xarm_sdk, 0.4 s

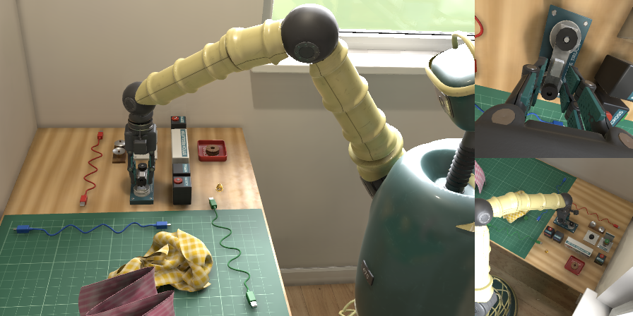R 713 -395 63, 1 1 -100, -100 8 -1, 32. Base. Camera 728 769 877, -20 -81 -54, -98 19 7
arm.set_servo_cartesian([712.7, -394.7, 62.7, -179.4, 0.4, -94.4])
arm.set_gripper_position(241)
base.move(0.0, 0.0, 0.0)

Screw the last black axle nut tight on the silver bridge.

arm.set_servo_cartesian([712.7, -348.2, 63.2, -179.6, 0.0, -94.2])
base.move(-0.2, 0.0, 0.0)
